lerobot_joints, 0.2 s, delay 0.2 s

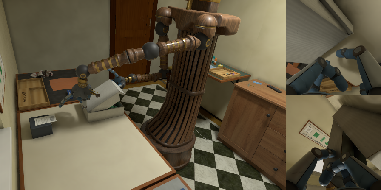R joints 2 -17 -12 116 32 -12 -125, 672 -80 900, 96 28 0, -28 96 0, 0, tips 0 -3 175, -26 0 114, 1 13 181, -140 0 161. L joints 8 88 -125 35 -42 64 101, 902 63 869, -2 -31 -95, 6 95 -31, 31, tips 0 24 176, -26 0 113, 0 -27 179, -139 0 161. Torso joints 334. Base. Camera 1174 1208 1568, -49 -74 -47, -86 51 9
{"right_j1.pos": 1.6, "right_j2.pos": -16.8, "right_j3.pos": -12.2, "right_j4.pos": 116.3, "right_j5.pos": 32.2, "right_j6.pos": -11.7, "right_j7.pos": -125.1, "right_grip.pos": 0, "right_thumb_x.pos": 0.0, "right_thumb_y.pos": -2.9, "right_thumb_z.pos": 174.6, "right_index_x.pos": -25.7, "right_index_y.pos": 0.0, "right_index_z.pos": 113.7, "right_middle_x.pos": 0.6, "right_middle_y.pos": 13.3, "right_middle_z.pos": 180.7, "right_ring_x.pos": -139.7, "right_ring_y.pos": -0.1, "right_ring_z.pos": 160.7, "left_j1.pos": 7.9, "left_j2.pos": 88.0, "left_j3.pos": -125.0, "left_j4.pos": 35.5, "left_j5.pos": -42.4, "left_j6.pos": 63.7, "left_j7.pos": 101.5, "left_grip.pos": 16, "left_thumb_x.pos": 0.0, "left_thumb_y.pos": 23.7, "left_thumb_z.pos": 176.3, "left_index_x.pos": -25.7, "left_index_y.pos": 0.0, "left_index_z.pos": 113.1, "left_middle_x.pos": -0.1, "left_middle_y.pos": -27.1, "left_middle_z.pos": 179.2, "left_ring_x.pos": -138.7, "left_ring_y.pos": 0.0, "left_ring_z.pos": 161.3, "t1.pos": 333.9, "forward.pos": 0.0, "left.pos": 0.0, "turn_left.pos": 0.0}

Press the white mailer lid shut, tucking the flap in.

{"right_j1.pos": 1.8, "right_j2.pos": -16.8, "right_j3.pos": -12.4, "right_j4.pos": 116.4, "right_j5.pos": 32.0, "right_j6.pos": -11.8, "right_j7.pos": -124.9, "right_grip.pos": 0, "right_thumb_x.pos": 0.0, "right_thumb_y.pos": 4.9, "right_thumb_z.pos": 169.3, "right_index_x.pos": -25.1, "right_index_y.pos": 0.0, "right_index_z.pos": 114.0, "right_middle_x.pos": 1.8, "right_middle_y.pos": -1.4, "right_middle_z.pos": 172.6, "right_ring_x.pos": -139.2, "right_ring_y.pos": -0.1, "right_ring_z.pos": 160.5, "left_j1.pos": 7.3, "left_j2.pos": 87.7, "left_j3.pos": -125.1, "left_j4.pos": 34.6, "left_j5.pos": -42.4, "left_j6.pos": 63.8, "left_j7.pos": 101.4, "left_grip.pos": 16, "left_thumb_x.pos": 0.0, "left_thumb_y.pos": 23.8, "left_thumb_z.pos": 176.3, "left_index_x.pos": -25.6, "left_index_y.pos": 0.0, "left_index_z.pos": 113.1, "left_middle_x.pos": 0.0, "left_middle_y.pos": -27.2, "left_middle_z.pos": 179.2, "left_ring_x.pos": -139.7, "left_ring_y.pos": 0.0, "left_ring_z.pos": 160.4, "t1.pos": 333.3, "forward.pos": 0.0, "left.pos": -0.1, "turn_left.pos": 0.0}
